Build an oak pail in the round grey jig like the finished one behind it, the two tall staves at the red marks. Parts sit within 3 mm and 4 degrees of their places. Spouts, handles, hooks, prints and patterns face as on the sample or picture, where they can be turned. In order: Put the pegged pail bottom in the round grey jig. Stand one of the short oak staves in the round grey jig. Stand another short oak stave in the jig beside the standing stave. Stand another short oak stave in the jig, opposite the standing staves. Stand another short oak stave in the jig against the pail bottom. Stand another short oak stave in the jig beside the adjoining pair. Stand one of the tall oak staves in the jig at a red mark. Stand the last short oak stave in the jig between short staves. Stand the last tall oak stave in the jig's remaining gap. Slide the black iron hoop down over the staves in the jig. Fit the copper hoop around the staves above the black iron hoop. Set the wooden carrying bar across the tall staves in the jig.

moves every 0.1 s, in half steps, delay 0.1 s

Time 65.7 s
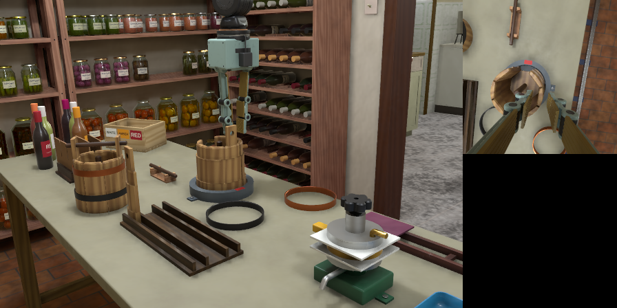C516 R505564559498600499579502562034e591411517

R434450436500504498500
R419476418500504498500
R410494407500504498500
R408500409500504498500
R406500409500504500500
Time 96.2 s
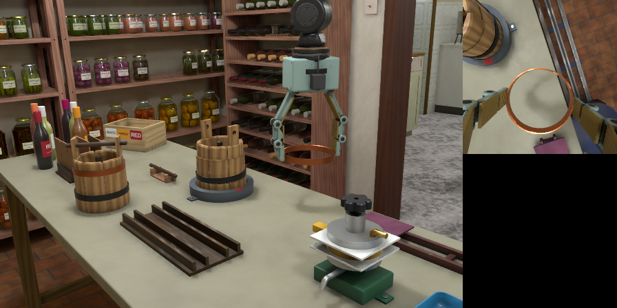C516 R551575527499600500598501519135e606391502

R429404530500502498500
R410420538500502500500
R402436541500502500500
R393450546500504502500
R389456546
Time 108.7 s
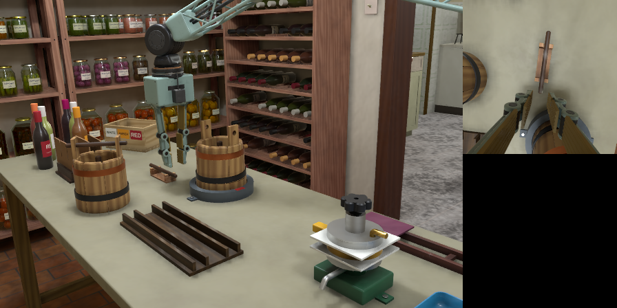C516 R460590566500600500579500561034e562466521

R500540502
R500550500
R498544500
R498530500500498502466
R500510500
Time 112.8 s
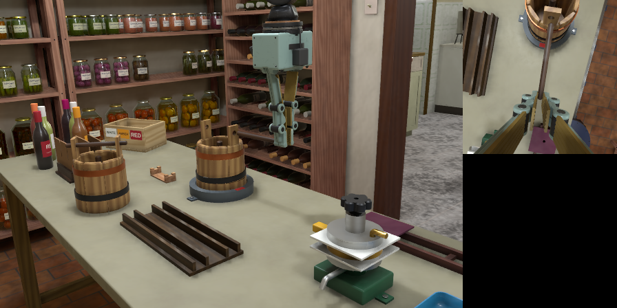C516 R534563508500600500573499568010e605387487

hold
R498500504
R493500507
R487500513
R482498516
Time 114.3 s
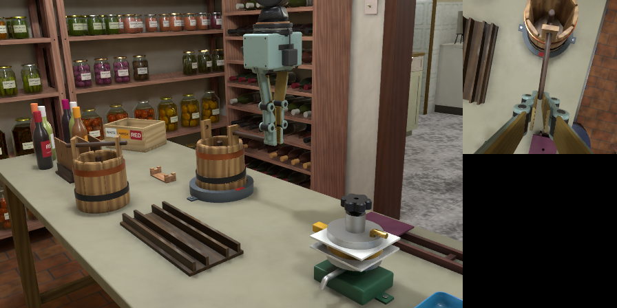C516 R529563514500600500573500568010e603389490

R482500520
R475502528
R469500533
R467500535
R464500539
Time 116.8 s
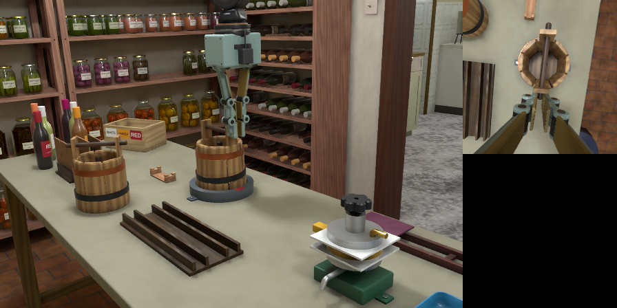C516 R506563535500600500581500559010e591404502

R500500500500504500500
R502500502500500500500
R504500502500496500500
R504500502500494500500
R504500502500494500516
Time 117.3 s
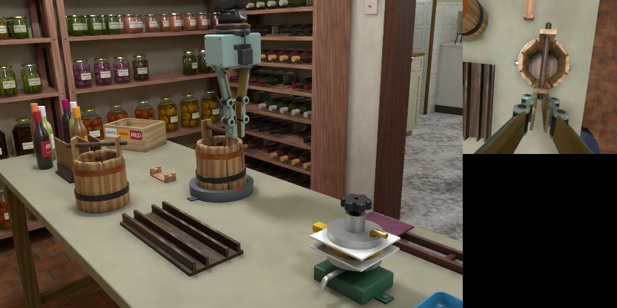C516 R506563535500600500581500559010e591404502

hold
hold
hold
hold
hold
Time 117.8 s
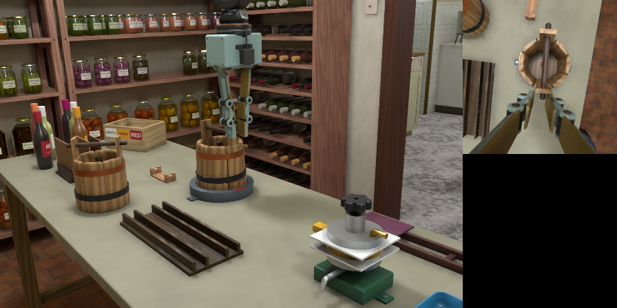C516 R507563535500600500579500561027e592403502

R500500500500500500473
hold
hold
hold
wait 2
R500500500500502500500
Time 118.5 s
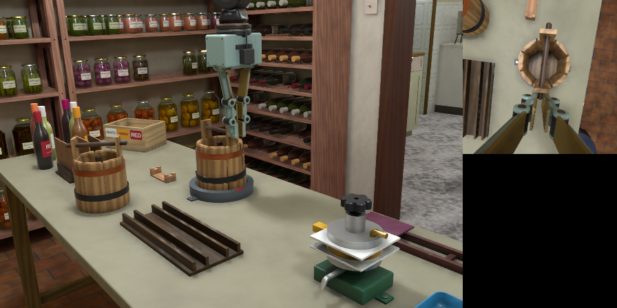C516 R507563535500600500579500561010e592404502

R498500498500504500500
R496500496500510500500
R494500495500516500500
R494500495500516500500
R494500497500512500500
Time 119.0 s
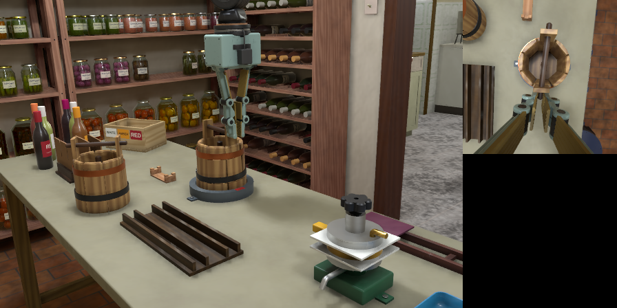C516 R506563534500600500584500555010e591404501

R496500498500508500500
hold
R502502502
R504502502500498500500
R504500502500492500500
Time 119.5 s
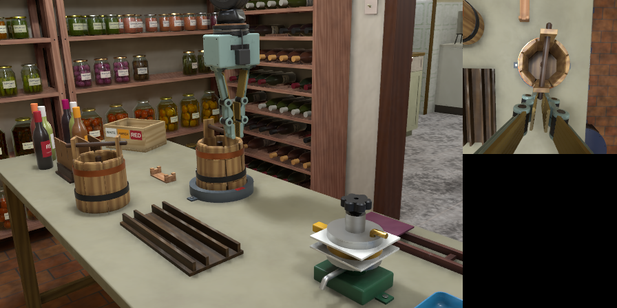C516 R505563534500600501586500552010e591404501

R506500505500486500500
R508500505500486500500
R506500503500490500500
R502500502500494500516
hold
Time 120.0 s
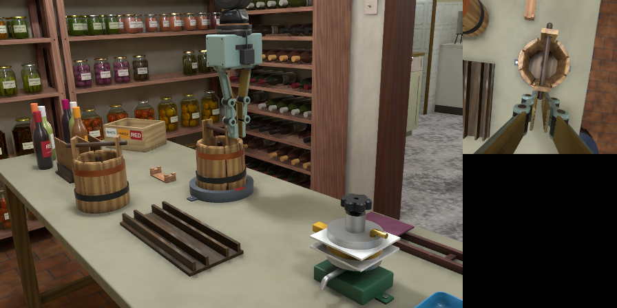C516 R507563535499600500580500560010e592403502

hold
hold
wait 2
R500500500500498500474
hold
hold
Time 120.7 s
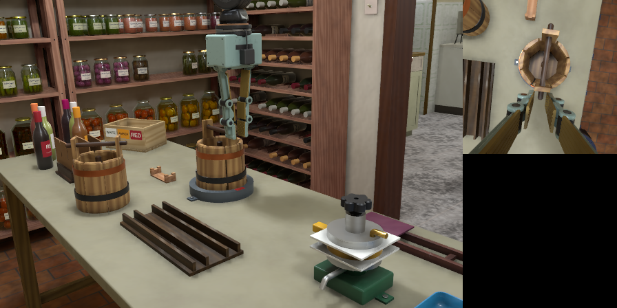C516 R507563535500600500579500561026e592403502

hold
hold
hold
hold
R502500500500498500500
R504500500500494500500
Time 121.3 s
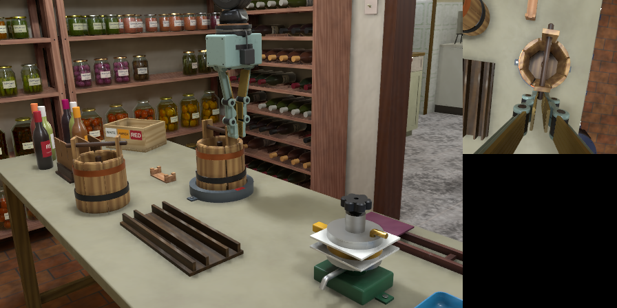C516 R507563535500600500579500562010e592403502

R504500502500492500500
R504500504500492500500
R504500504500492500500
hold
R500500500
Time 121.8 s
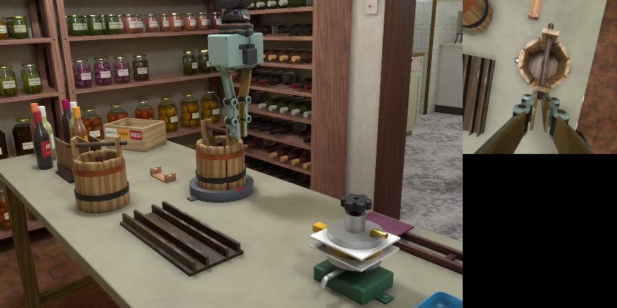C516 R508563536499600500575500566010e592403502

hold
R498500498500502500500
R496500498500506500500
R494500495500510500500
R494500495500514500500
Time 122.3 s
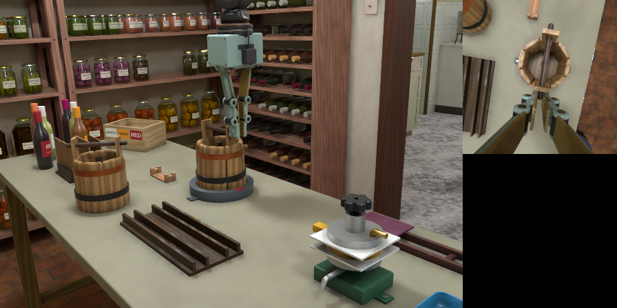C516 R507563535500600500577500564010e592403502

R494500495500516500500
R494500495500514500500
R496500498500510500500
R498500498
hold
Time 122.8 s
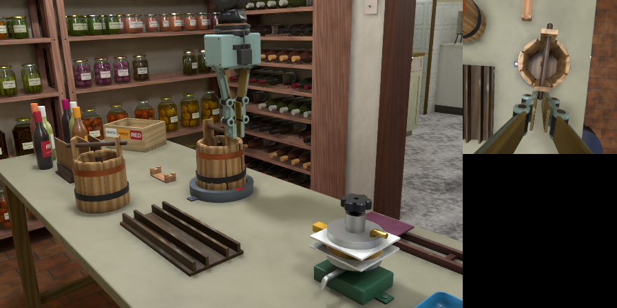C516 R506563534500600501583500555010e591404501

hold
R502500502500498500500
R504500502500494500500
R504500502500492500500
R504500502500492500500
R502500502500494500500
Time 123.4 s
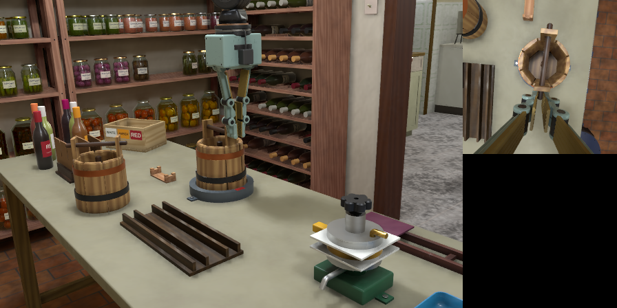C516 R506563535500600500581500558010e592403501

R502500502500496500516
hold
R500500500
hold
hold
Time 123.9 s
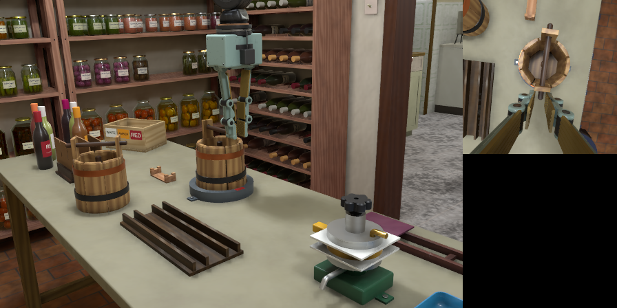C516 R507563535500600500579500561027e592403502

hold
hold
hold
R500500500500498500474
hold
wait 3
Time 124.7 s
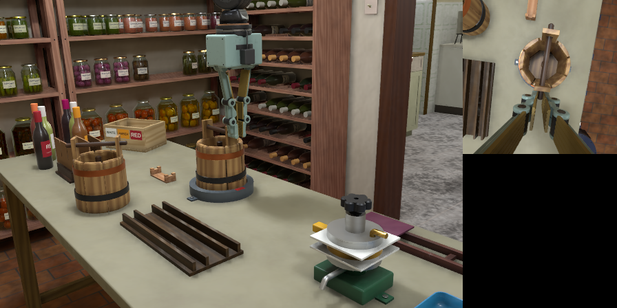C516 R507563535500600500579500561011e592403502

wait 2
R502500500500498500500
R502500502500494500500
R504500504500492500500
R504500504500492500500
R504500502500492500500
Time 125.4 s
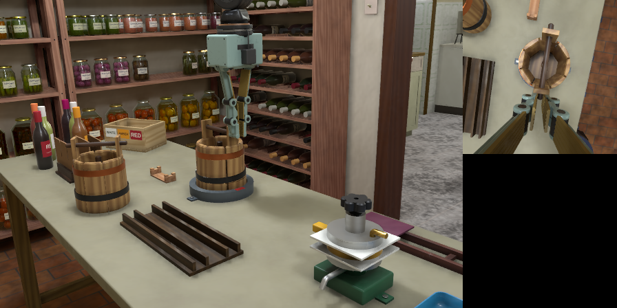C516 R507563536499600501576500565010e592403502

hold
hold
hold
R498500498498502498500
R496500498498508500500
R494500495500514500500
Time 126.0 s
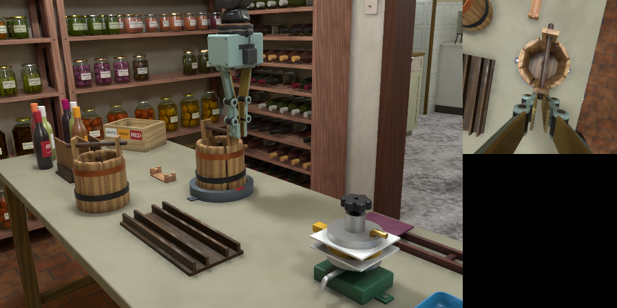C516 R508563536500600500575500566010e592403502

R494500495500516500500
R494500495500512500500
R498500498500508500500
hold
R500500500500500500500
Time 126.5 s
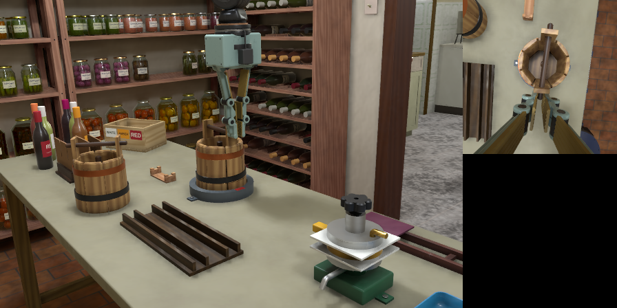C516 R506563535500600500582500557010e592404502

R502500500500496500500
R502500502500494500500
R502500502500494500500
R502500500500494500516
R500500500
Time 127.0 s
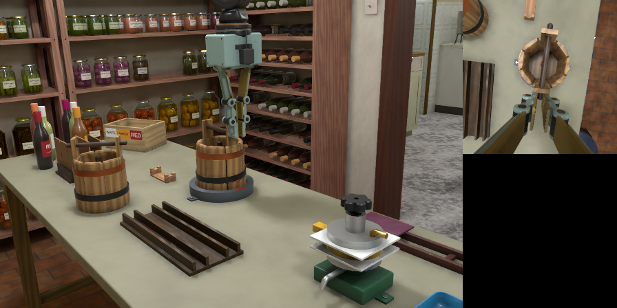C516 R507563535500600500580500560010e592404502

R500500500
hold
hold
hold
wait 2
R502490498
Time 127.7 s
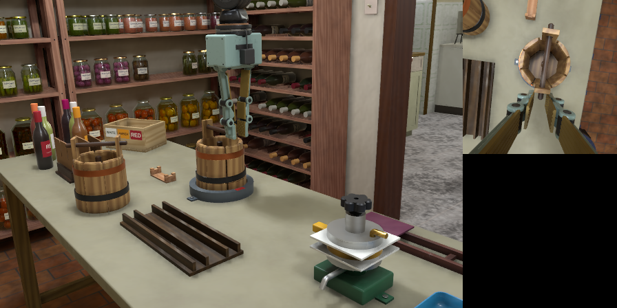C516 R507563535500600500579500561026e592403502

R505478494500500500540
R509456487500500500540
R514436481500500500540
R518414476500500500540
R522404474500500498529
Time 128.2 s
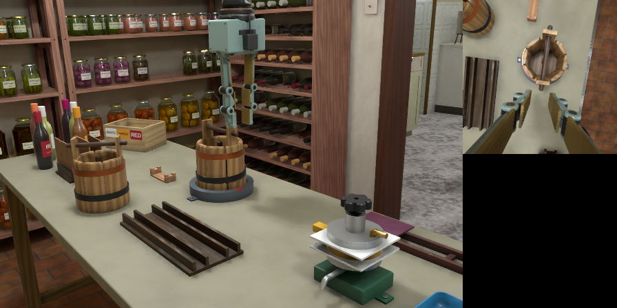C516 R509552532499600501579500561048e596398499

R520412474
R516426477498500498500
R511450487
R507470493
R502488496
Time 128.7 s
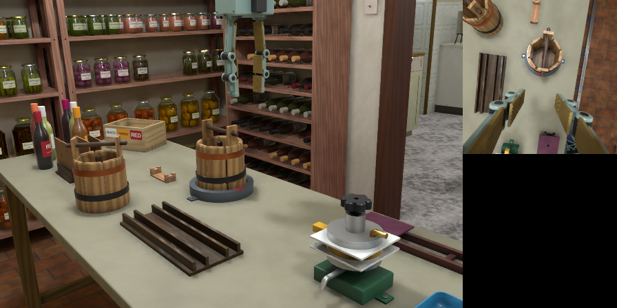C516 R514533526499600501579500561070e608386492

hold
hold
hold
hold
hold
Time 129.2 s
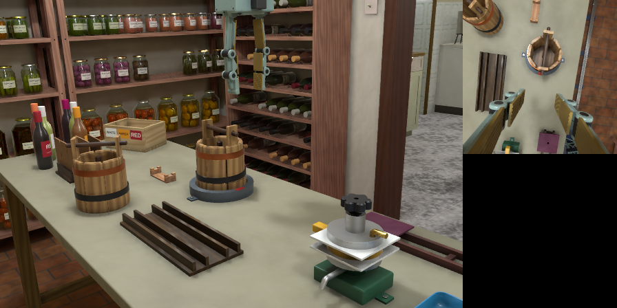C516 R514532526500600500579500561070e609385492

hold
hold
hold
hold
hold
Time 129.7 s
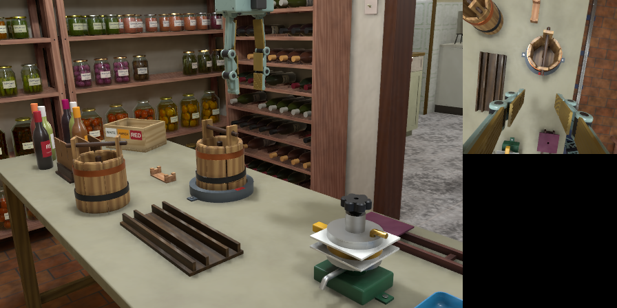C516 R514532526500600500579500561070e608385492

done
